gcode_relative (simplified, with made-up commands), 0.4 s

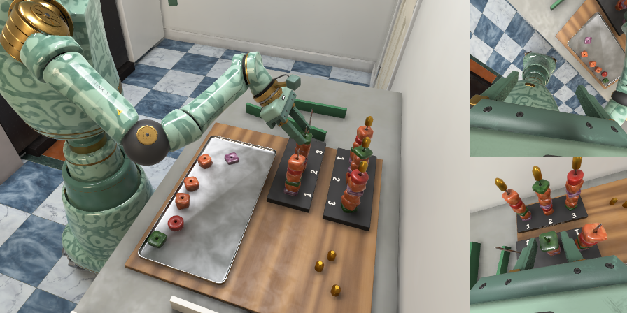R 623 -348 975, 61 -35 -71, -50 -87 -1, 46. L 343 -67 1237, 0 0 -100, 0 -100 0, 110. Base. Camera 340 -984 1539, 12 71 -69, 98 -17 0

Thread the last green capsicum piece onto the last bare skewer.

T1 G91 G1 X-70.3 Y-4.9 Z1.6 A0.1 B0.2 C-0.8 S45.6
